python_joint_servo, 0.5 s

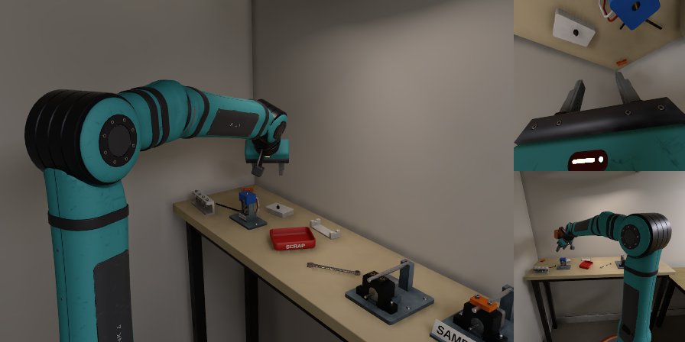R joints 20 -2 105 24 40 -37, 749 -184 119, 66 4 -75, -6 100 0, 56. Camera -504 -324 526, 94 13 -31, 13 -99 -1
arm.servo_j([0.342, -0.027, 1.837, 0.411, 0.696, -0.637])
arm.gripper.move(0.056)

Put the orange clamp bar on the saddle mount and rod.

arm.servo_j([0.242, 0.145, 1.735, 0.561, 0.676, -0.867])
